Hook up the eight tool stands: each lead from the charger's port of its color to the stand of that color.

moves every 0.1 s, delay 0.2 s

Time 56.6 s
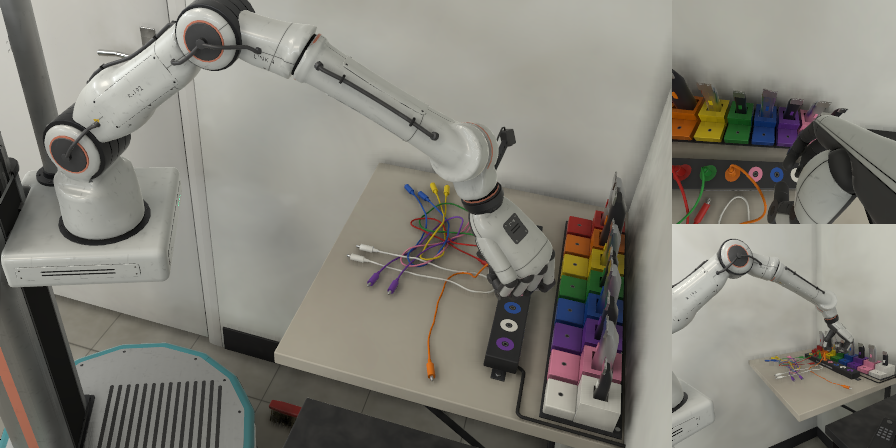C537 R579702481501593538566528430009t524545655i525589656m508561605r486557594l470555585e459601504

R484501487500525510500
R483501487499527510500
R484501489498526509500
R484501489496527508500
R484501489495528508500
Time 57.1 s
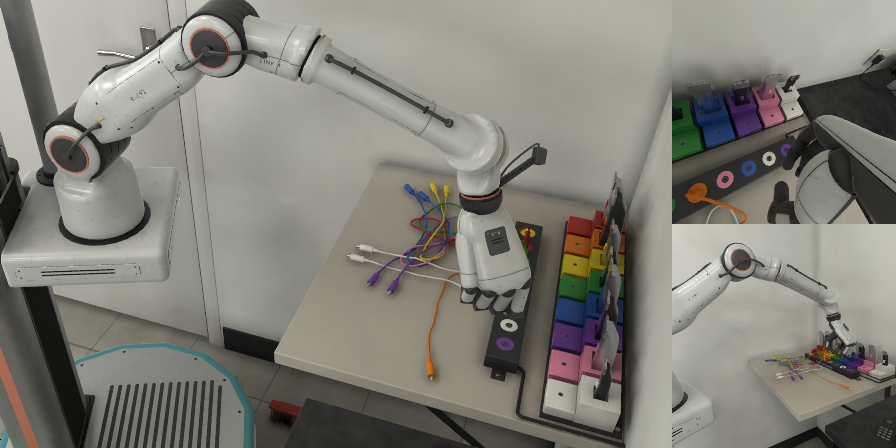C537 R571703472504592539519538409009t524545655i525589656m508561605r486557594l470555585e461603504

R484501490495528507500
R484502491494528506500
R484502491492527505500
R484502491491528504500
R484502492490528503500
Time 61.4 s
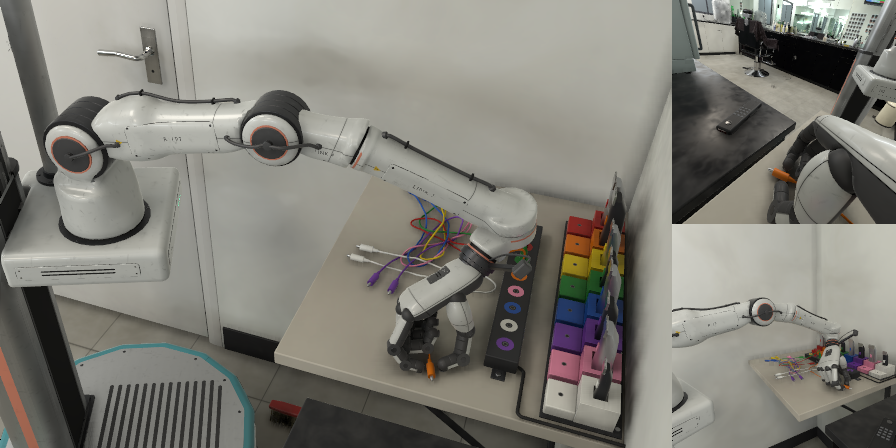C537 R546727449503591458400500493009t525545654i525589656m508561605r486557594l470555585e480642505

hold
R498503500502500501500t500503500i501495500
Rt499502501i500496501
R498502501500500500500i500496501
Rt499502500i500496500
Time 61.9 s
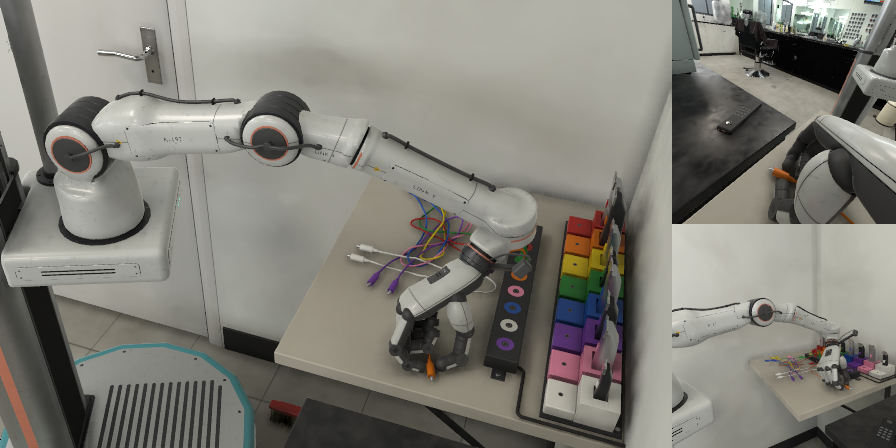C537 R546728449503591458400500493003t525549654i526584656m508561605r486557594l470555585e480643505

Rt499503500i500495500
Rt499504500i500495500
Rt500503499i501496498m500501499r500500498l500500499
Rt501508496i502491495m500500496r500500496l500500496
Rt502513493i503487492m500500495r500500496l501500496
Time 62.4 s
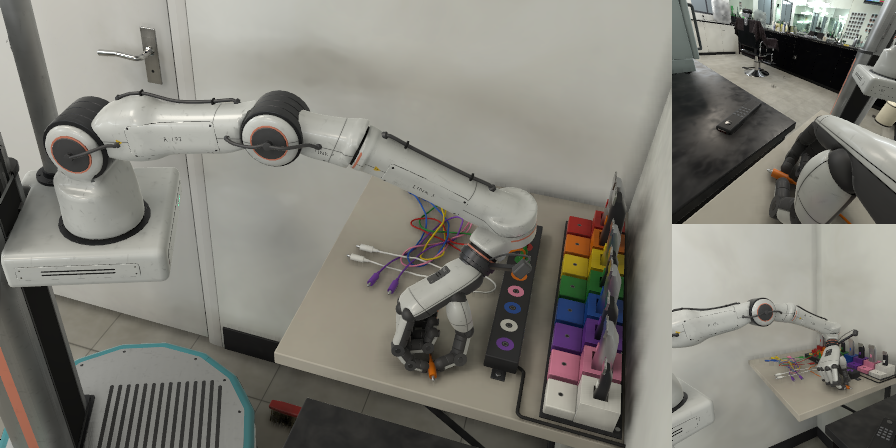C537 R546727449503590458400500493000t525551655i526580657m509561605r486557594l470555584e480642505

R498502500499500500500t501512494i502488493m500500495r500500496l501501496
Rt501513495i502487494m500500495r500500496l501501496
R498501500500500501500m500500496r500500496
R498501500501500501500m500500496r500501496l501501497
Rm501500496r500501496l500501497
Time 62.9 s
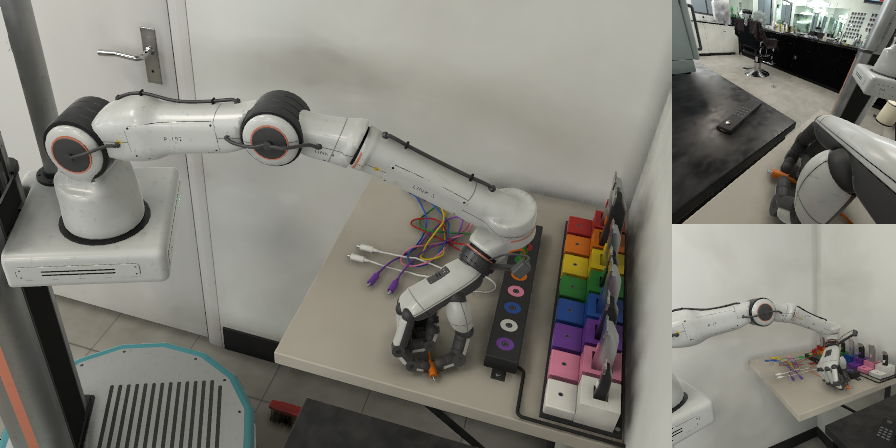C537 R546728449503590457400500493000t525552653i527579656m509562598r486557587l470556578e480642505

Ri502487493m501500496r499501496l500501497
Rm500500496r499501496l500501497
hold
R499498500m500501497r500502498l500501498
R499493500
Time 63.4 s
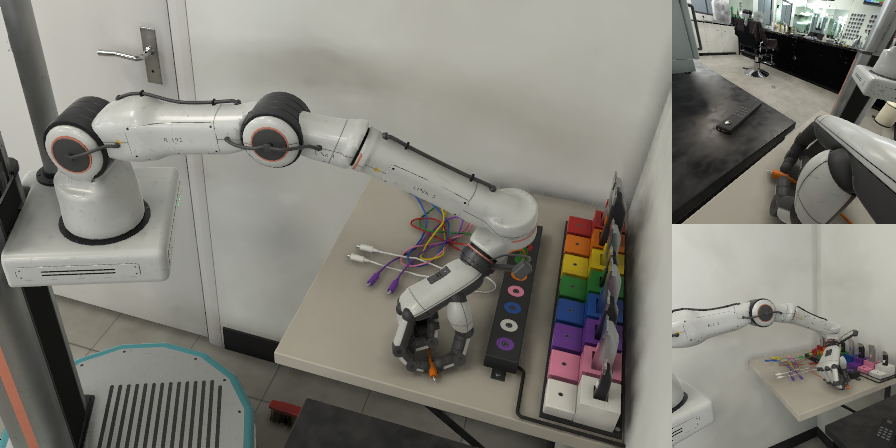C537 R546728449503590457400500493000t525552654i527579656m509562592r486558582l470558574e480643505

R499485500t502511495i502489494m500502498r500502499l500501499
R499479500t501507497i500493496r499502498l500501499
R499475500t501505498i500495497
R499474501
R501475502501497501500
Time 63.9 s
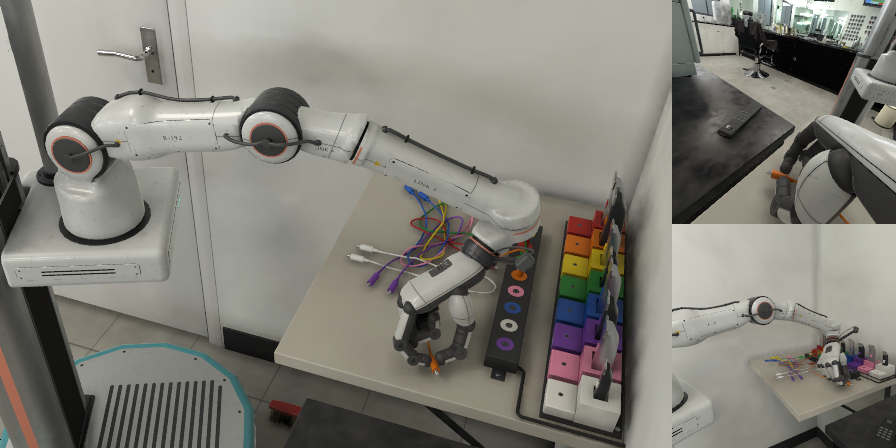C537 R546721449503591458400500493000t524552654i526579656m509564589r486561579l469560572e479638505

R504477504502492502500
R511482509503485503500t502507497i501493497
R517487513504478505500t502506497i501494497
R520492515505474506500t502508497i502493496
R522494516505471507500t502509496i502491495
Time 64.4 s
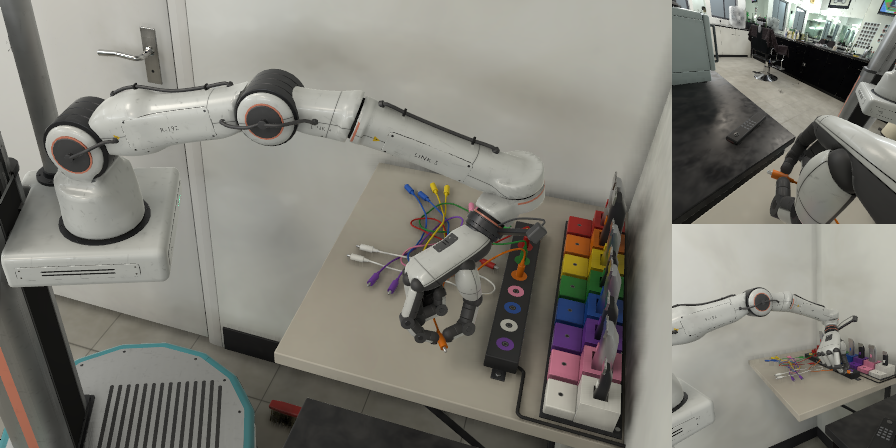C537 R550710452506592462403497477000t525552654i526579656m509564589r485561579l469560572e478631508

R522494516504471507500t502510495i502490494
R523494517504471507500t502512495i502488494
R523494517503471507500t502513494i502487493
R523494518502470507500
R523494518501470507500t502514494i502486493
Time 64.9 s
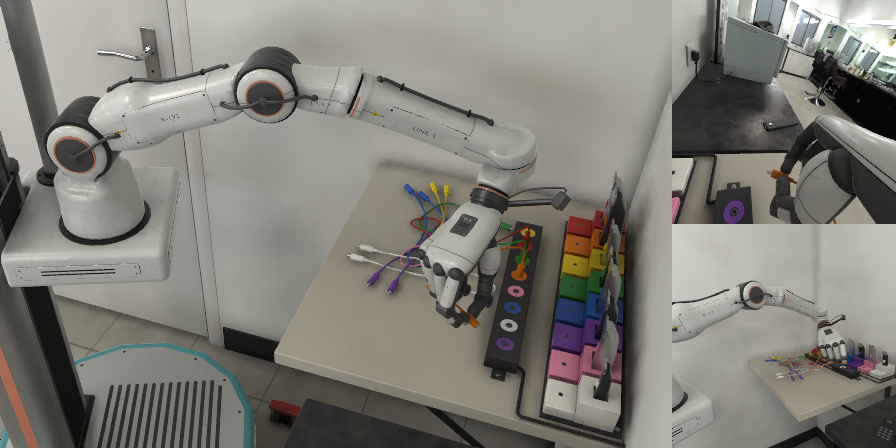C537 R563707461509597475430489430000t525552654i527579656m509564589r485561579l469560572e476625515

R522494518500470507500
R522495518499470507500
R523494519499470508500
R522494518498471508500
R521495518497471507500
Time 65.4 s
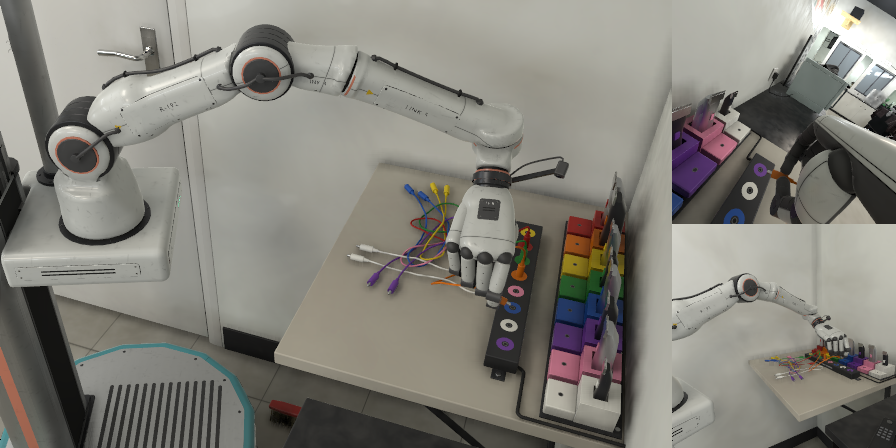C537 R575705472505598480481482403000t525552654i526578656m509564589r485561579l469560572e473619521

R521495520496470507500
R521494520495470507500
R520496519494471507500t502515493i503486492
R520496520494470507500
R520496520493471506500
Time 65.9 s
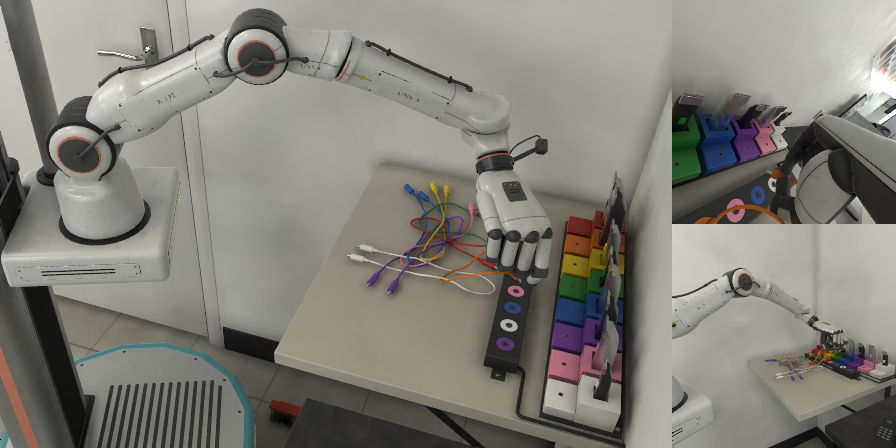C537 R587702482500597474537476410000t525552654i526578656m509564589r485561579l469560572e471614525

R519496520492472505500
R518497520492471506500
R517498520491471506500
R517499520491471505500
R517499520491472504500
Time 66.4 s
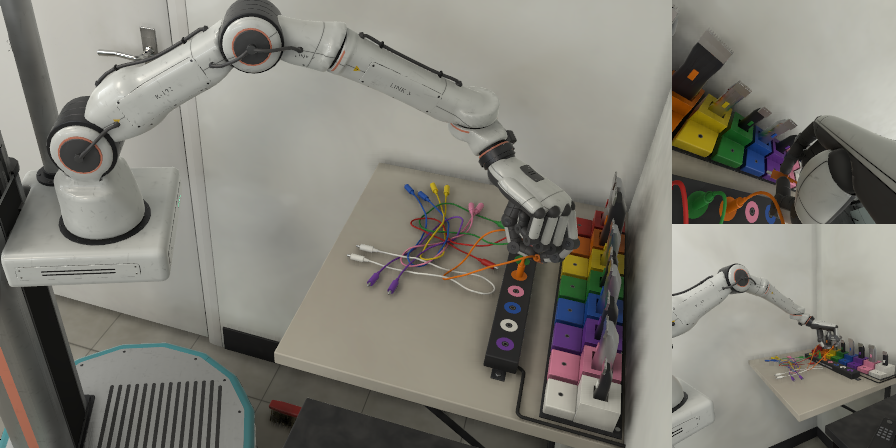C537 R599701493505591459584474453000t525553654i527578657m509564589r485561579l469560572e469610527

R516499520490471504500
R516500520490471503500
R515501519490472502500
R515501518491472502500
R515501518491472502500
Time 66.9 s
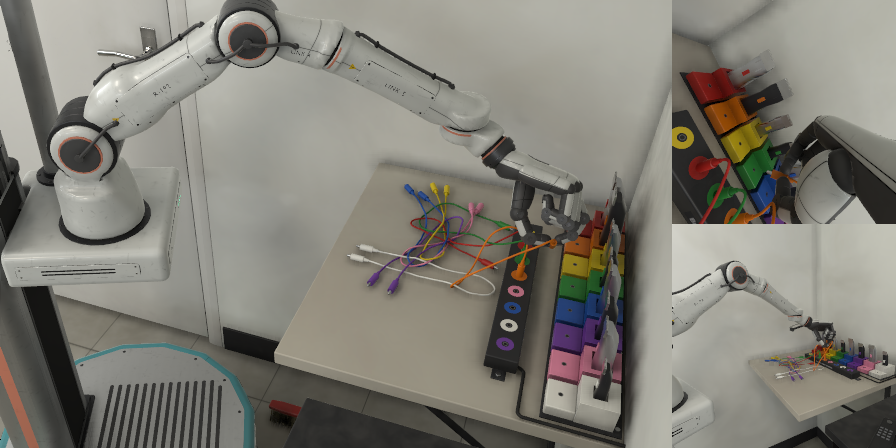C537 R608700503520583448597478501000t525553654i527578657m509564589r485561579l469560572e468609526

R515501517491472501500
R515502517491472500500
R515501517492472499500
R514500516492473499500
R514500515493474498500
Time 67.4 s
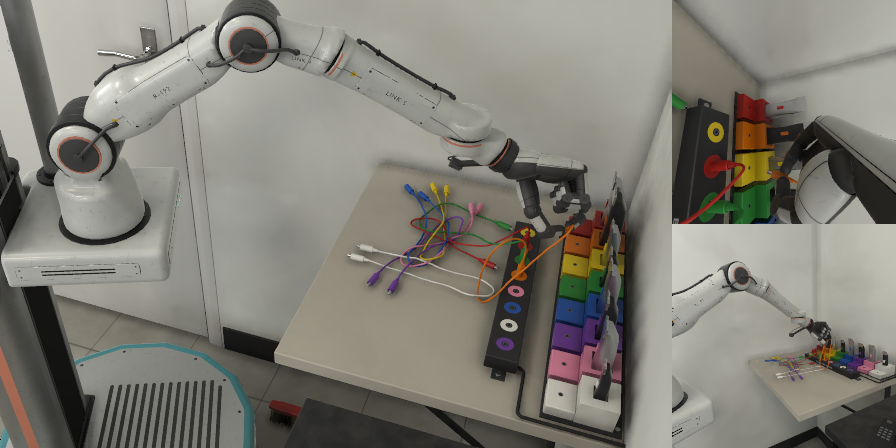C537 R618701513545574449583487554000t525553654i527578657m509564589r485561579l469560572e469611523

R513501514494475498500
R513500514495476497500
R513500513496477497500
R513500511498480496500
R512501510500483496500
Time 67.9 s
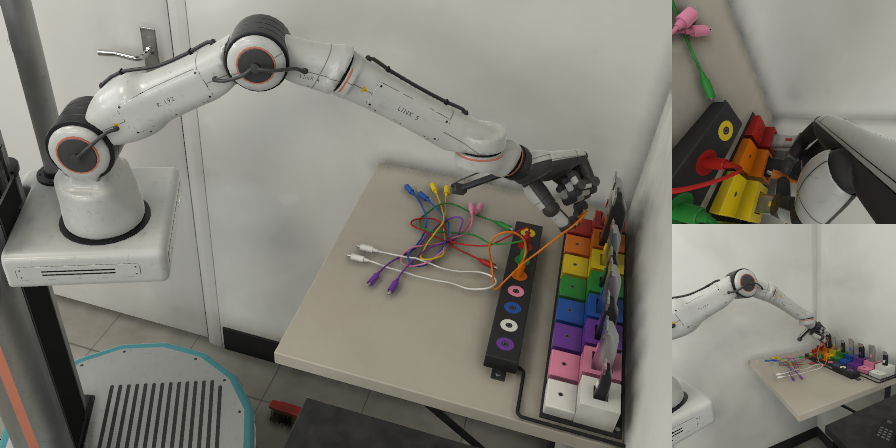C537 R626701523567565465550495587000t525553654i527578657m509564589r485561579l469560572e474619519

R510503508501486496500
R507508505501491497500
R504512503502495498500
R502511501501497498500t502513494i502487493
R501507499t501509497i501491496
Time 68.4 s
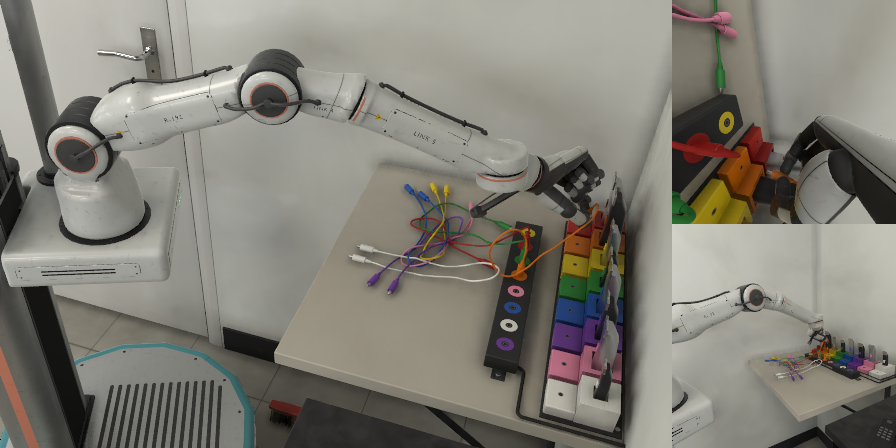C537 R632704529577561483526494596000t525553654i527578657m509564589r485561579l469560572e479632515

R499503500t501507497i501493497
R499500500501500500500
R499499500
hold
hold
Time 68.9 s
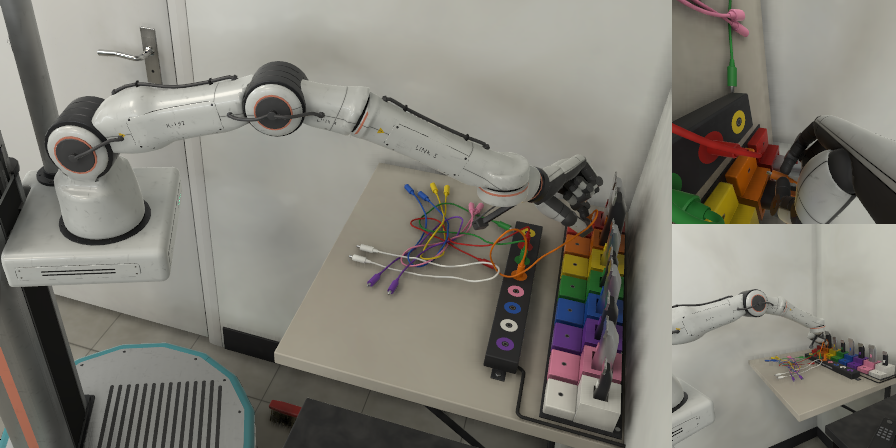C537 R633707529578560485524493597000t524552655i527579657m509564589r485561579l469560572e479634515

R498504499
R498508498
R499510498
R499508499
R498508499
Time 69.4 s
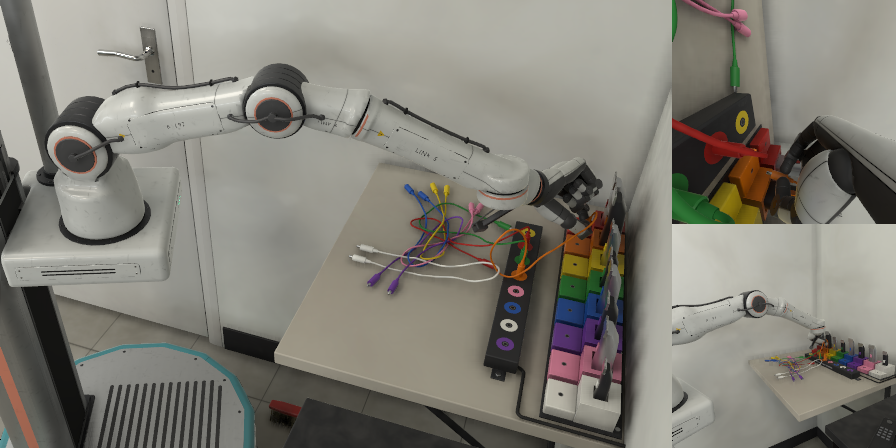C537 R633710528578560485524492597000t524552655i527579657m509564589r485561579l469560572e480636515

R498508500
R499507500
R499505500
R498502499
R497500499
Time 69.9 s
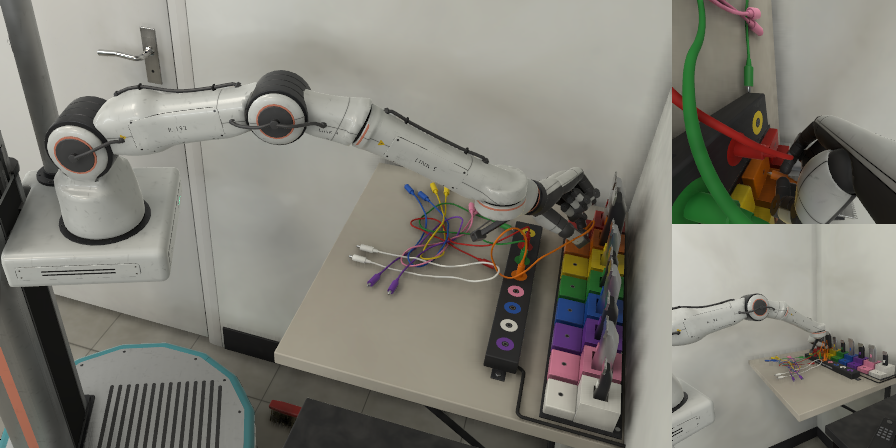C537 R633714528578560485524493597000t524552655i527579657m509564589r485561579l469560572e480638515

R497500500
R497501500
R496502500
R495502501t501509496i501491495
R494502501t501510495i501489494
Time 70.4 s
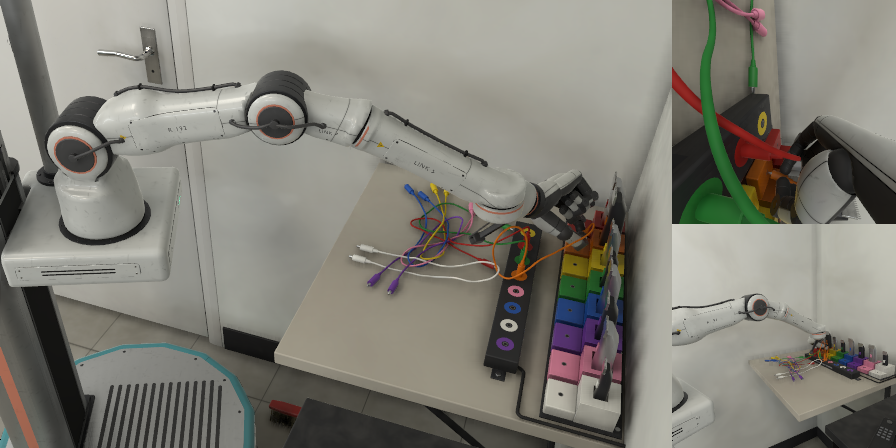C537 R632715528578560485524492597000t524552655i527579657m509564589r485561579l469560572e480637515

R495502501t502512494i502488493
Rt503513494i503487493
Rt503515493i503485492
R499502500i503485491
hold
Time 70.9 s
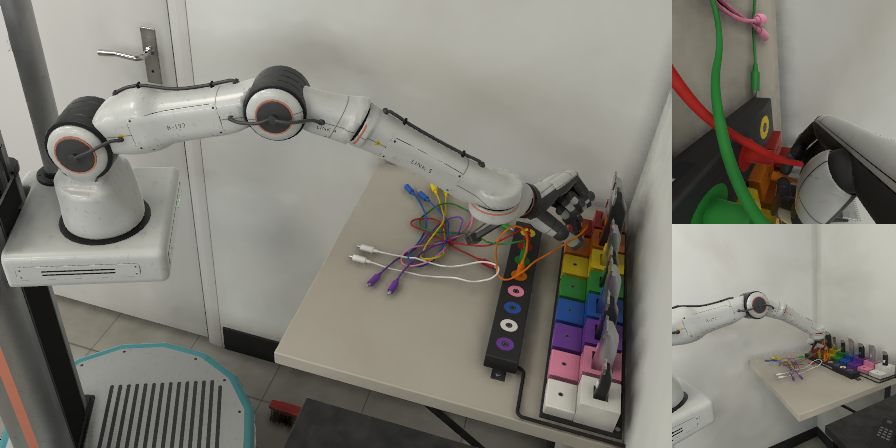C537 R631715529579560485524492597000t524553655i527579657m509564589r485561579l469560572e480636515

hold
hold
hold
hold
hold
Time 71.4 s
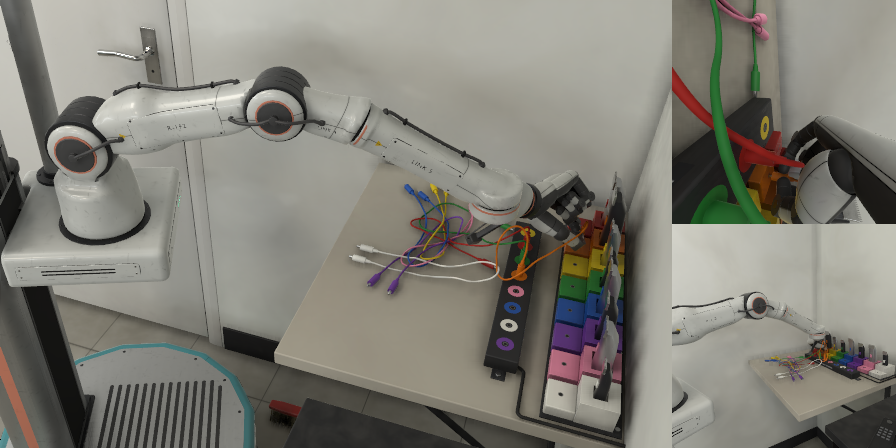C537 R631715529578560485524492597000t523553655i530579658m509564589r485561579l469560572e480636515

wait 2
R498501499499500499500t503519490i500481488m500500501r500500501l501499501
R497502499499500498500t505527484i502473481
R497502499499500498500t506529483i503471480
R498502500499500498500i505471479
R498504499501500498500t507529482i506470478r500501499
